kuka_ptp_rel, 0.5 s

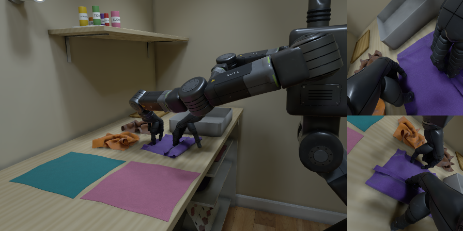R joints 86 14 -110 103 47 -77 112, 438 17 826, -9 7 -99, 98 -16 -11, 96, tips 15 -12 123, 21 105 125, 4 106 125, -13 107 122, -28 104 102. L joints 70 -2 -61 27 89 -69 -73, 593 -18 815, 0 1 -100, -2 100 1, 25, tips 15 -19 124, 15 -74 125, 7 -44 74, -10 -40 66, -21 -39 59. Torso joints 295. Base. Camera 77 939 1191, 40 -89 -24, -91 -41 -2

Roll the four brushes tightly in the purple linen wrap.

R: PTP_REL {A1 0.93, A2 -0.13, A3 -1.12, A4 1.84, A5 -0.10, A6 -0.12, A7 1.49}
L: PTP_REL {A1 0.05, A2 0.22, A3 -0.04, A4 0.56, A5 -0.07, A6 -0.08, A7 0.39}
L: GRIP(27.1)
SET_torso({t1 -1.5})
